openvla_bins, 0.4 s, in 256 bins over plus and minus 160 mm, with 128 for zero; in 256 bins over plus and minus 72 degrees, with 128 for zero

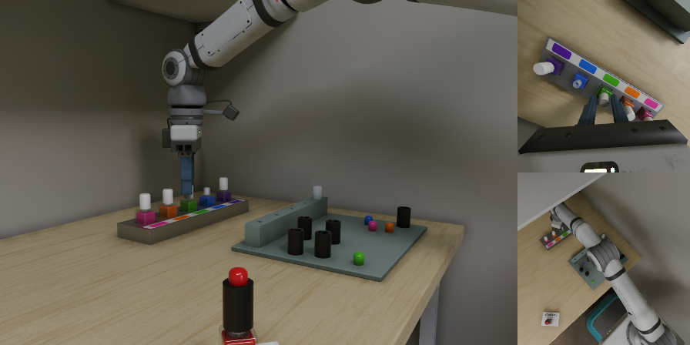R -138 28 863, -1 99 14, 5 14 -99, 26. Camera 225, 1 -99 -14

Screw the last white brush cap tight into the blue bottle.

154 110 129 128 117 126 61
